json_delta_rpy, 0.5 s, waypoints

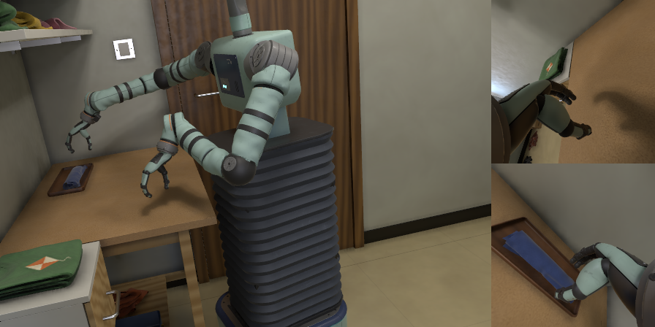R 553 -504 116, 0 0 -100, 97 -24 0, 54, tips 12 6 105, 18 73 105, 4 73 105. L 396 50 74, 0 0 -100, -94 -35 0, 53, tips 13 -6 104, 18 -72 105, 4 -72 105. Base. Camera 637 1282 534, -38 -87 -32, -89 43 -11

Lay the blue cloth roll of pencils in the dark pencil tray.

{"right": {"position": {"x": -1.9, "y": -1.3, "z": 0.3}, "thumb": {"thumb_x": 0.1, "thumb_y": 0.0, "thumb_z": -0.1}, "index": {"index_x": -0.1, "index_y": 0.6, "index_z": -0.1}, "middle": {"middle_x": 0.3, "middle_y": 0.1, "middle_z": -0.3}}, "left": {"position": {"x": -1.0, "y": -0.2, "z": 0.5}, "grip": 0.67, "thumb": {"thumb_x": 0.1, "thumb_y": 0.9, "thumb_z": 0.0}, "index": {"index_x": 0.0, "index_y": 0.2, "index_z": 0.0}, "middle": {"middle_x": 0.0, "middle_y": -0.2, "middle_z": 0.0}}}
